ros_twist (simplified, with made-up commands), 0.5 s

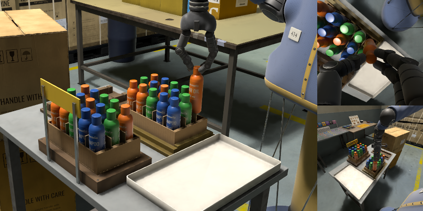R 558 -57 265, -2 3 -100, -77 64 3, 15, tips 0 -20 176, 15 17 178, -15 18 178. Base. Camera 1288 1064 706, -43 -81 -40, -89 46 3

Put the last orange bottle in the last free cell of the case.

twist: {linear: {x: -0.001, y: 0.001, z: -0.133}, angular: {x: 0.00, y: 0.00, z: 0.00}}
gripper: {position: 0.001}
thumb: {thumb_x: 0.000, thumb_y: 0.000, thumb_z: 0.000}
index: {index_x: 0.000, index_y: 0.000, index_z: 0.000}
middle: {middle_x: 0.000, middle_y: 0.000, middle_z: 0.000}
cmd_vel: {linear: {x: 0.000, y: 0.000}, angular: {z: 0.000}}
